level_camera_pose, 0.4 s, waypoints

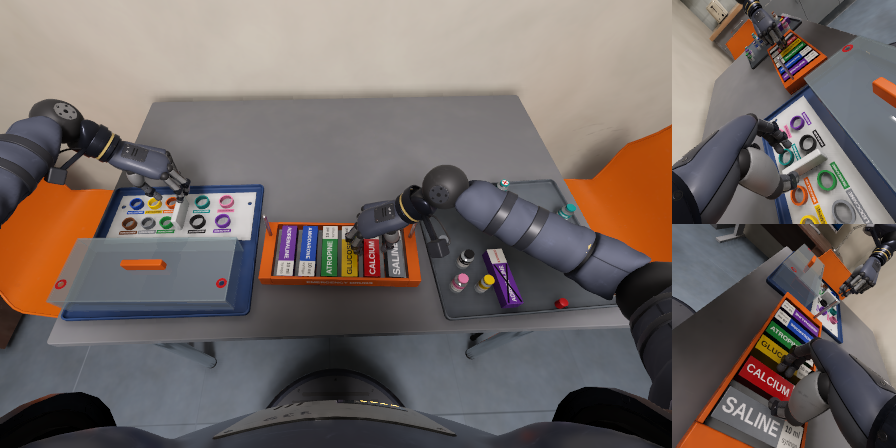R 78 599 317, 1 100 2, -100 1 1, 37, tips 15 20 124, 23 72 125, 6 72 125, -10 43 56, -22 42 51. L -375 556 426, 0 100 0, -100 0 -4, 34, tips 15 -23 124, 24 -71 125, 7 -71 125, -10 -40 66, -21 -39 59. Base. Head -1 58. Camera 1376, 0 85 53, 100 0 0
R519650329501600502400501501037t500500500i500500500m500500500r500500500l500500500 L406639357500600500400500496034t500500500i500500500m500500500r500500500l500500500 B500500500 E500500

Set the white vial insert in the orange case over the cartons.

R525634331501600502400500508040i500502500m500502501r500498505l500498503 L407649356499600500400499496033r501500500
